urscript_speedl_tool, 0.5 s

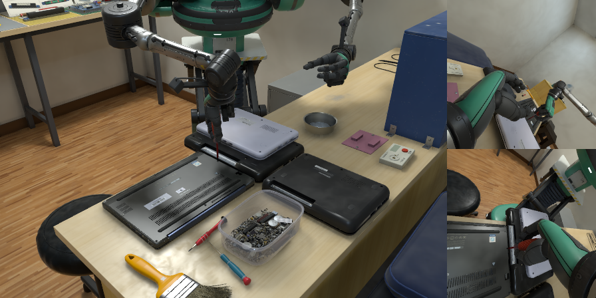R -27 488 886, 8 99 -9, -21 10 97, 9, tips 15 33 124, 24 58 125, 6 56 125, -10 43 56, -22 42 51. L 239 377 1041, -89 2 -46, -46 3 89, 42, tips 15 -18 124, 23 -75 126, 6 -75 125, -10 -40 66, -21 -39 60. Base. Camera 584, -1 51 86, 100 2 0

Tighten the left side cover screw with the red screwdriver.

speedl(in_tool([-0.003, -0.002, 0.004, 0.09, 0.13, 1.24]), a=5) # right
rq_move(253) # right
set_thumb([0.003, 0.002, -0.002]) # right
set_index([-0.001, -0.003, -0.002]) # right
set_middle([0.000, 0.000, 0.000]) # right
set_ring([0.000, 0.000, 0.000]) # right
set_little([0.000, 0.000, 0.000]) # right
speedl(in_tool([0.000, 0.000, 0.000, 0.00, 0.00, 0.00]), a=5) # left
rq_move(143) # left
set_thumb([0.000, 0.000, 0.000]) # left
set_index([0.000, 0.000, 0.000]) # left
set_middle([0.000, 0.000, 0.000]) # left
set_ring([0.000, 0.000, 0.000]) # left
set_little([0.000, 0.000, 0.000]) # left
set_base([0.000, 0.000, 0.000])
